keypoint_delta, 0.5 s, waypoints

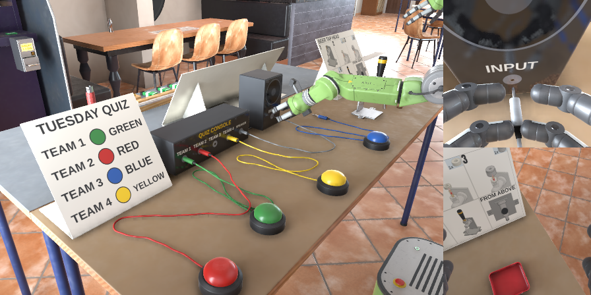R 892 190 1701, -29 71 65, 91 0 41, 126, tips 18 -74 147, 18 74 147, -18 74 147, -18 -74 147. L 222 489 1268, -52 63 58, 75 1 66, 20, tips 18 18 131, 18 -17 131, -18 -10 130, -18 11 132. Base. Camera 546, 0 44 90, 100 0 0

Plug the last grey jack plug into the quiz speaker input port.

R500500500 L486500514497500497503500503i500500500m500511493r500489493 B500500500
